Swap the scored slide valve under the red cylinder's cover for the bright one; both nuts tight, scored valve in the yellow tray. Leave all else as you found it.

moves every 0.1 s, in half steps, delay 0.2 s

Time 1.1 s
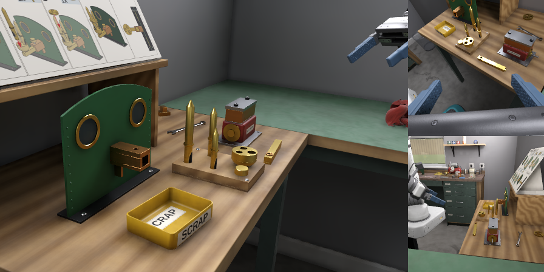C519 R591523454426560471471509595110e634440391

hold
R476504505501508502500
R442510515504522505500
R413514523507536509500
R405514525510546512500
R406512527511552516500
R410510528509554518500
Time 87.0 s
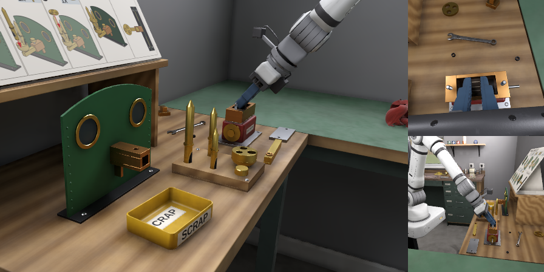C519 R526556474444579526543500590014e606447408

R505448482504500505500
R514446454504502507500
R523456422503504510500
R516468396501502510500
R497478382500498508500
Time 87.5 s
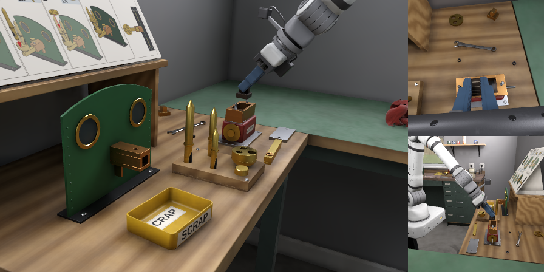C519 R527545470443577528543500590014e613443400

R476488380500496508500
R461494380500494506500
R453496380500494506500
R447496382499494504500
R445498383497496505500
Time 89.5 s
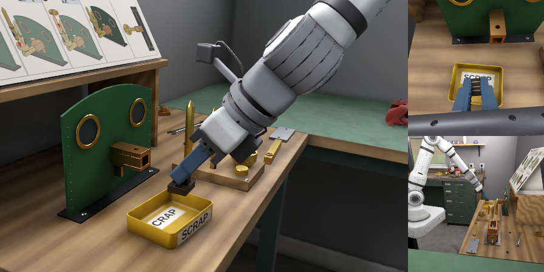C519 R495559370442579522536500593014e595447370

hold
R491518505
R484536511498500501500
R484548511
R490544507
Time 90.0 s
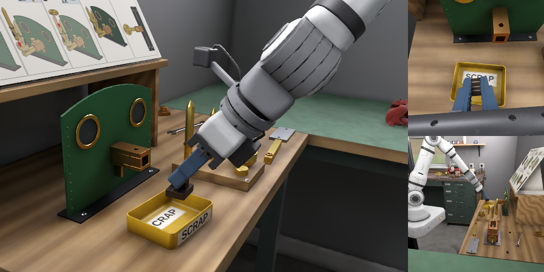C519 R495560370442579522536499593014e593448370

R497536503
R498530501
R500520500
R500514500
R500506500
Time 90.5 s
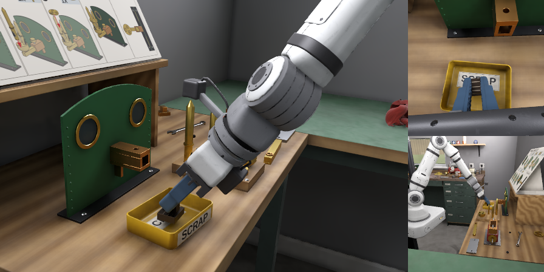C519 R492571372442579522536500593014e584452369

hold
hold
R500502500500500500531
hold
hold
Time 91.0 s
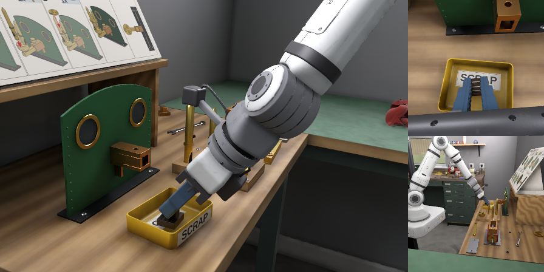C519 R492573372442579522536500593014e583453369

R500500500
hold
hold
hold
hold
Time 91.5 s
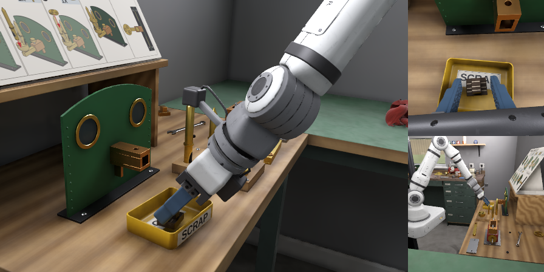C519 R492573372442579522536500593045e583453369

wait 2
R501482504
R502454508500502500500
R501426527499504498500
R503414553499506498500
R502410579499508498500
R505410590499510498500
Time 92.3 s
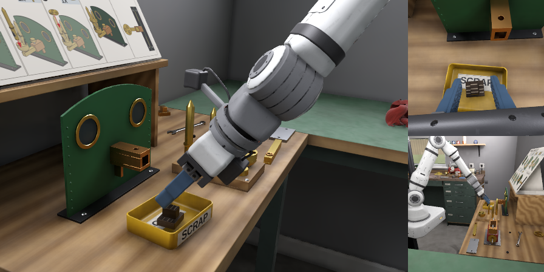C519 R492565374443579522537500593045e588450371

R504408594499512498500
R505410598499512498500
R510416601499514498500
R518426607499516498500
R526438613499516498500
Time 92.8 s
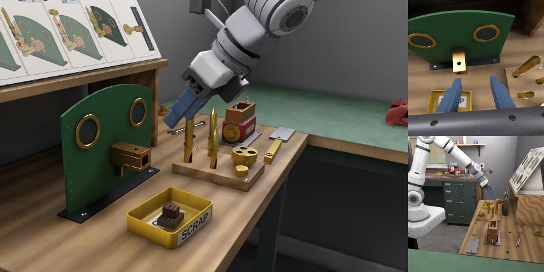C519 R493542396446580527545501589045e603444379

R534452619501516498500
R543468621502518499500
R550482623502518499500
R550496625500518500500
R543508627500520500500
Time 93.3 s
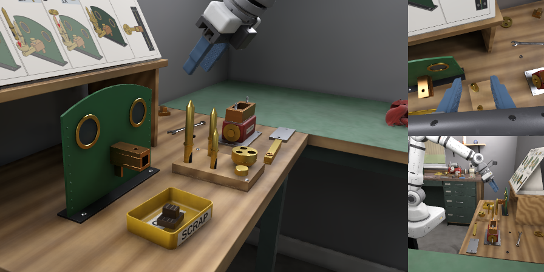C519 R500528425451581533557500582045e611441384

R528520627502520499500
R510530628502520499500
R486540625502518499500
R463550619502518499500
R449556611502518499500
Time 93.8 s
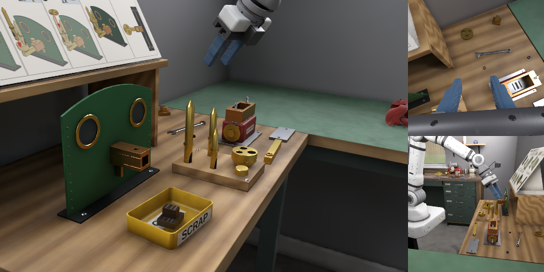C519 R509530457457580541569501572045e608443392

R441558604502516501500
R435560600502516501500
R433562600502514501500
R435560598502514501500
R437558593502512501500
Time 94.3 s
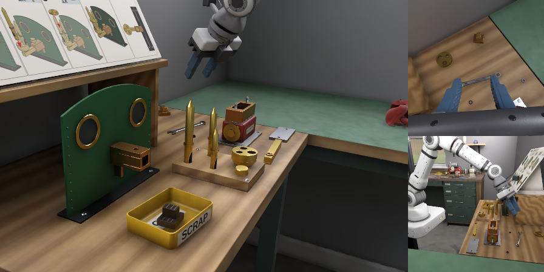C519 R497543485464580547579500561045e588455409

R443552583502510501500
R448546573502506501500
R457538560502504501500
R464530548502504501500
R476522532
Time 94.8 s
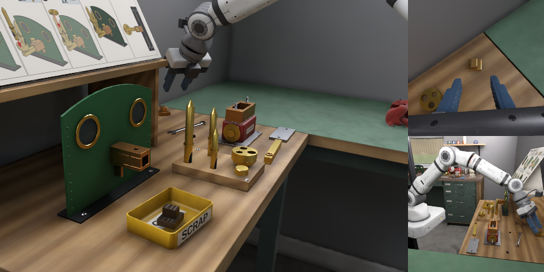C519 R483557507468580551585500553045e571476425

R488510516
hold
hold
hold
R491516511500506500482
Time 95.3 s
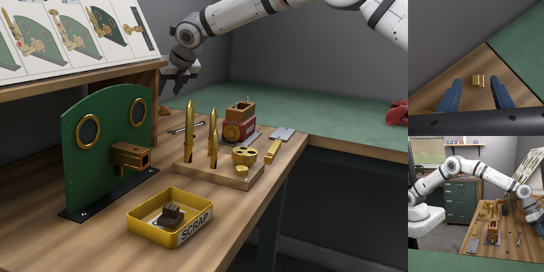C519 R477562514469579552586500552045e566486430

R485530521501512502500
R483542521500512500500
R491536513
R497528505
R501526502
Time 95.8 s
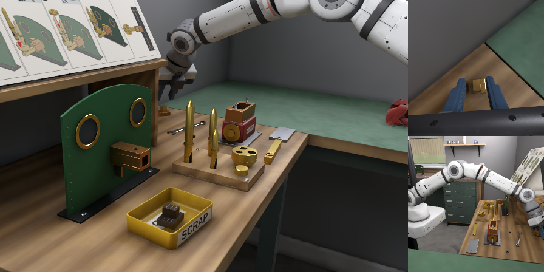C519 R475567517471579554588500547027e563492432

R500522500
R500516500
R500508500
hold
hold
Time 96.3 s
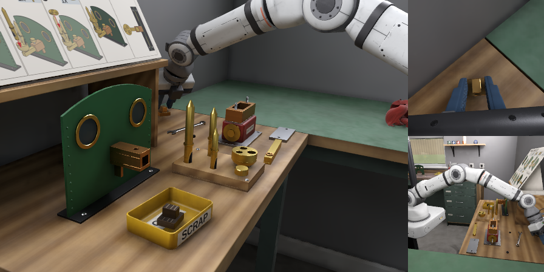C519 R475573518472579555589500546027e561496433

hold
hold
R500500500500502500474
hold
hold
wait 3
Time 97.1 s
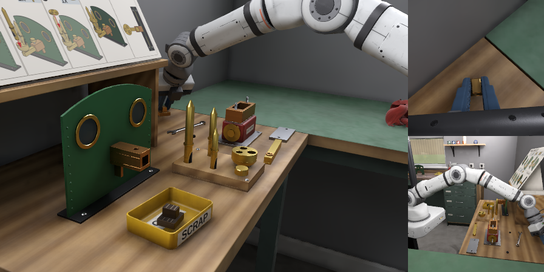C519 R475574518472579555589500545014e561497433

R502494499
R502486499
R502468499502500501500
R503446497507498502500
R510428493513498502500
R525422485521498500500
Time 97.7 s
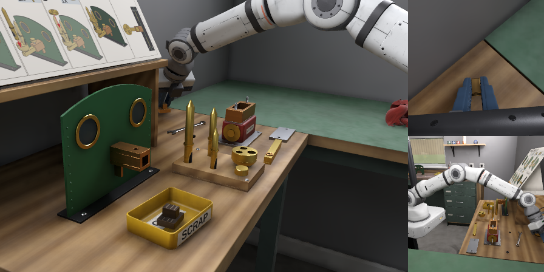C519 R475570518472578556589500545014e562495432

R533424478527494501500
R538430472528490502500
R541438469524486505500
R544446464521480507500
R549456459516476506500
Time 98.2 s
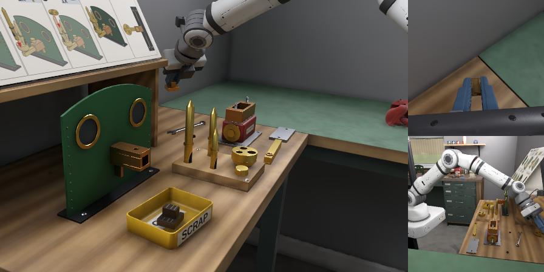C519 R482552513467566568587492550014e569478424

R553464453510470505500
R561474443501464502500
R575482428491460496500
R589492418483458490500
R594500415480460489500
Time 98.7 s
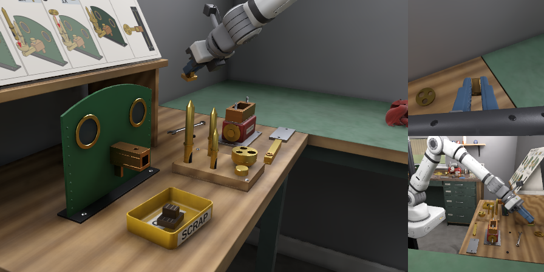C519 R495543501448558562572491569014e585460416

R593504417480464489500
R587506425482472487500
R579508434483480484500
R566514448487486483500
R549520461490492486500
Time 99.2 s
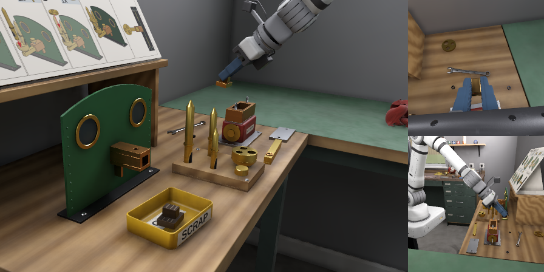C519 R518542481440572534548498588014e605447407

R527530480495496491500
R510530493
hold
R501504502500500500500
hold
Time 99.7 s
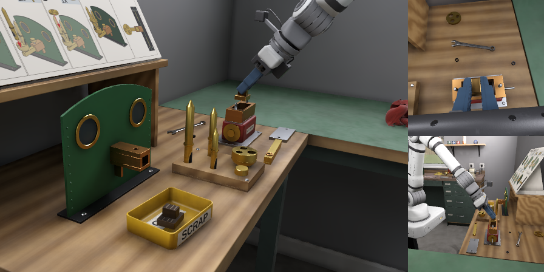C519 R526549474444579527543500590014e610445404

hold
hold
hold
R498502499496498493500
R498508501491498484500
R498512501491498484500
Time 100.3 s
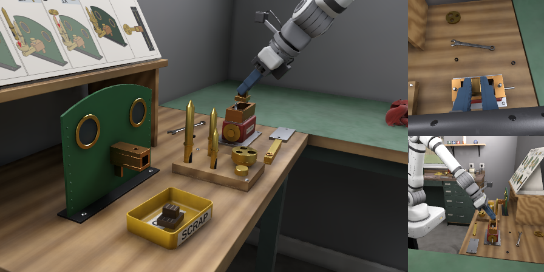C519 R526549474444579527543500590014e609445404

R499512502495500489500
R500512500498500494500
R500510500
R498506501
R496502501
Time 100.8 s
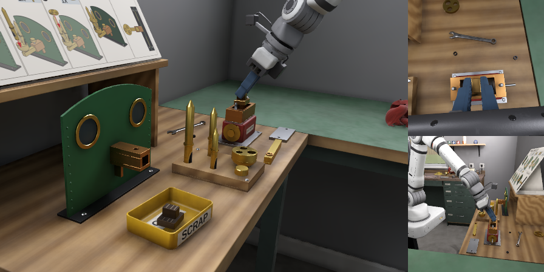C519 R526551474453585522542500591014e606447406

R496502501502500506500
R500504500506500513500
R499506498507498517500
R502510499506500515500
R502514501
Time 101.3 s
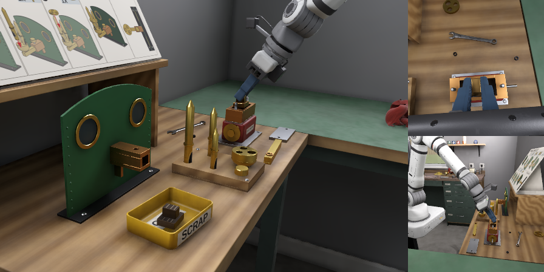C519 R526553474449583523542500591014e606447407

R504520501
R502520499502500499500
R502520499
R500516500
R500512500
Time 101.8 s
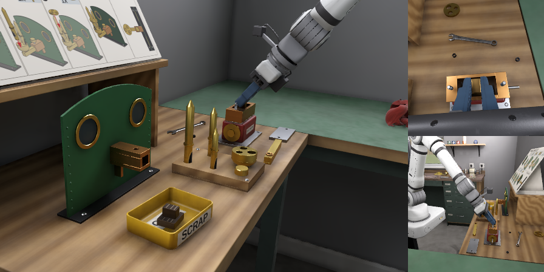C519 R526557474444579526542500591014e606447408

hold
hold
hold
hold
R500500500500500500521
hold
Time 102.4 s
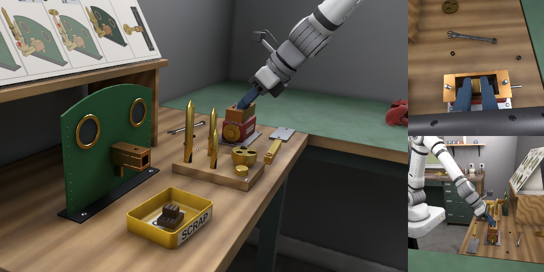C519 R526559474444579526542500591014e605448409

hold
hold
hold
hold
R500498500
R500486500
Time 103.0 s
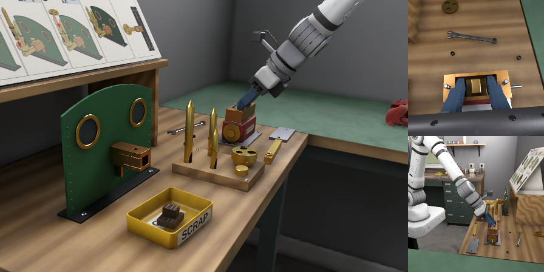C519 R526559474444579526542500591035e605448409

R500472500
R502456499
R504448499501504502500
R507440504503520510500
R517442508503540518500
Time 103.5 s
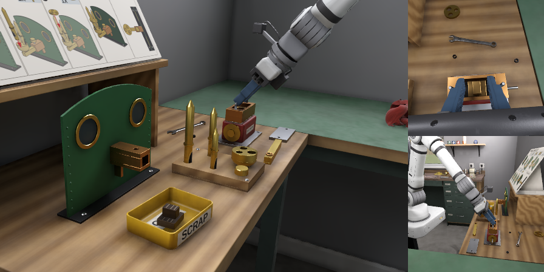C519 R526553474444579526542500591035e607447407

R534458511504556520500
R552480514501564516500
R558500514498570515500
R558512514496572516500
R551526512497574511500
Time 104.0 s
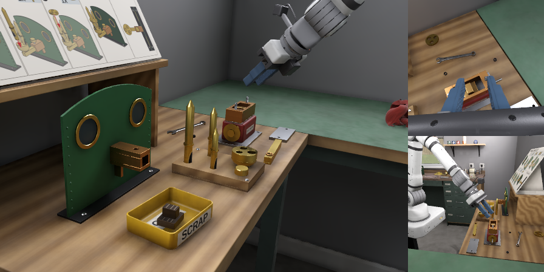C519 R534543477450571550574506566035e614442397

R549538511495574506500
R543546506491572498500
R540546503488568493500
R535546500485564490500
R534550496482562488500
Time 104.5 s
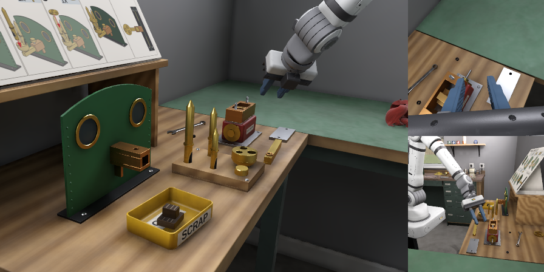C519 R546551480484572568599513509035e610444397

R532550497482556488500
R528550496482550488500
R520536496488534493500
hold
hold
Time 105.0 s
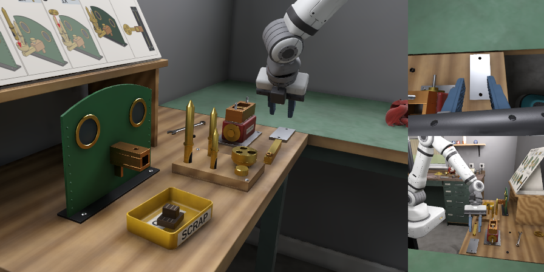C519 R554563479523580555592501460035e596450406

hold
hold
R500500500
R500500500500500500526
R505502511
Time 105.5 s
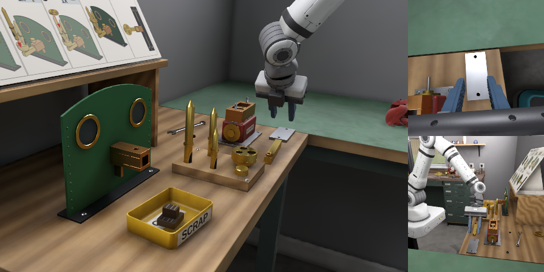C519 R555564479525581554591500457035e594452407

R512508528
R516520533
R515536529
R509540518
R505538509
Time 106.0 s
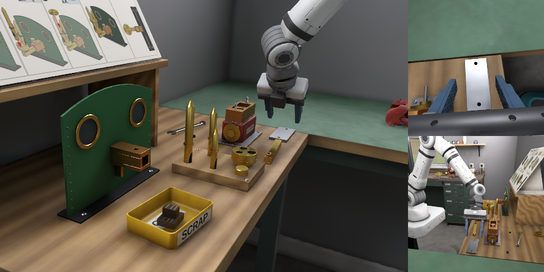C519 R557567484525581553590500457061e594453410

R501530502
R500526500
R500520500
R500514500
R499508498
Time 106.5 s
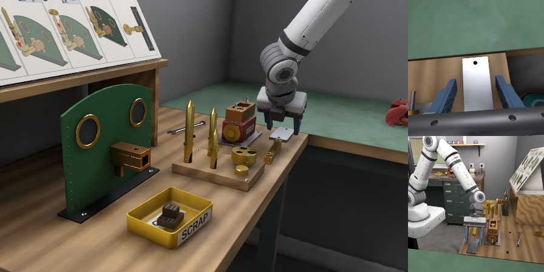C519 R558575486525581553591500457061e590457415

hold
hold
R500500500498500501460
R501500502498500501460
R501500502500500500460
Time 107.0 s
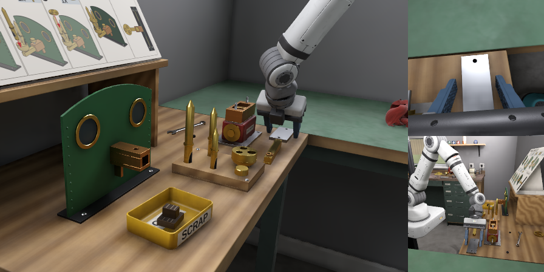C519 R558577485525581553591500457061e589457416

R500500500500500500460
R499500498500500500460
R500498500500500500490
R500498500500500500490
R500494500500500500490
R500486500
R499464498
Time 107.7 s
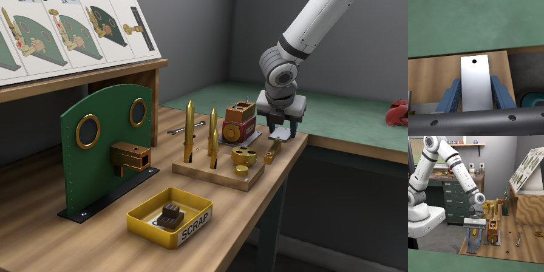C519 R558577486525581553590500457046e589458416

R499442498
R490418495
R480404489
R467394480
R458394470
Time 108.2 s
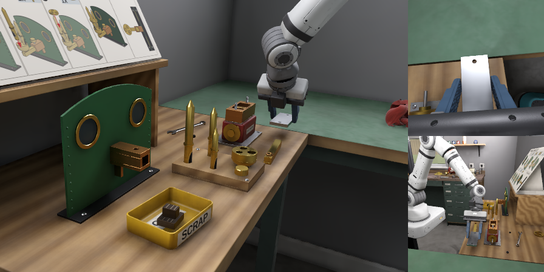C519 R557564485525581553591500457046e594453411

R446418451
R438450435499500498500
R427480448
R420494481
R424506509
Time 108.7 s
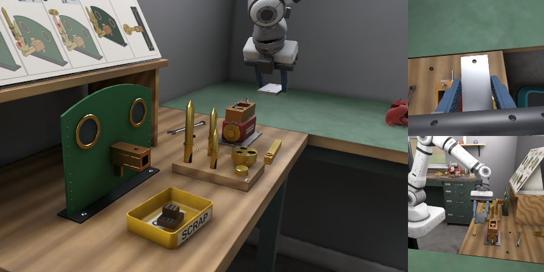C519 R544545474525581553591499457046e598448401

R435510519
R456518515
R477526509
R492522502
hold
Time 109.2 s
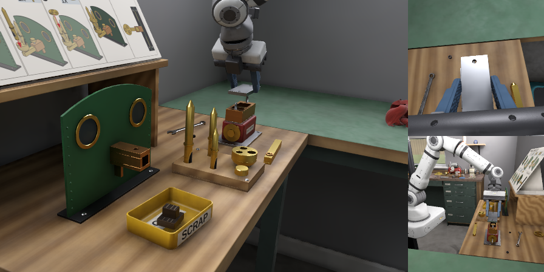C519 R528548475526581552590499457046e586455404

hold
hold
hold
R502504501
R502508501
R502510501
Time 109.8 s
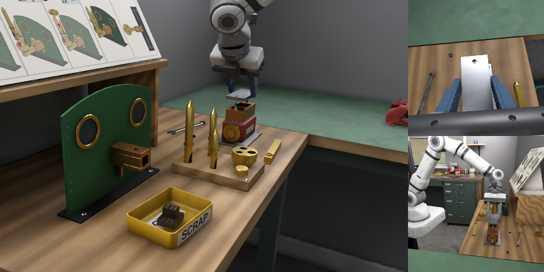C519 R528550475525581553590499457046e584456405

R500506500502500501500
R500508500
R499508498
R501512498
R500514500
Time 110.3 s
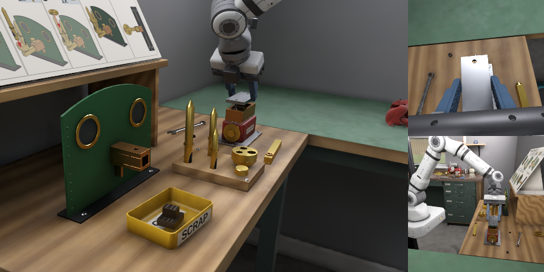C519 R528552476525581553590500457046e584456405

R500514500
R500512500
hold
hold
hold
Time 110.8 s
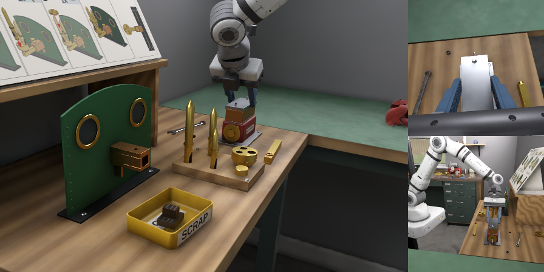C519 R528556476525581553590500457046e582458406

R500500500500500500510
hold
hold
hold
R502496499
R503472503496500501500
